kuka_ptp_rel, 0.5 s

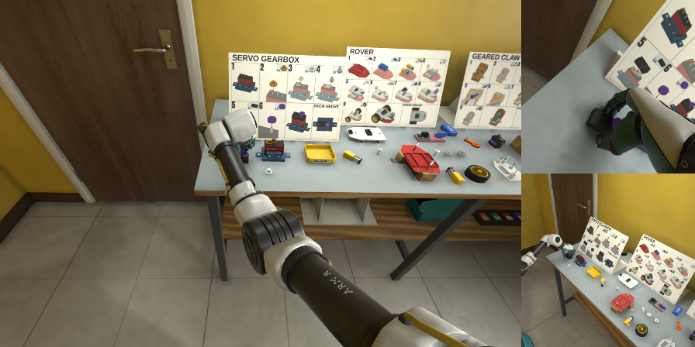R joints 60 -5 49 -19 -68 26, 729 -221 817, 0 0 -100, 93 -37 0, 40, tips 15 19 125, 23 75 126, 6 75 125, -10 41 64, -22 40 58. Torso joints 253. Base. Head -22 38. Camera 130 -35 1353, 65 -29 -70, -37 -93 4

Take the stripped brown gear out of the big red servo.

PTP_REL {A1 0.45, A2 1.19, A3 6.36, A4 1.88, A5 -5.19, A6 -2.52}
GRIP(29.6)
SET_thumb({thumb_x 0.0, thumb_y 3.9, thumb_z -1.0})
SET_index({index_x 0.0, index_y -2.1, index_z -1.0})
SET_middle({middle_x 0.0, middle_y -2.1, middle_z -1.0})
SET_ring({ring_x 0.0, ring_y -1.0, ring_z 0.7})
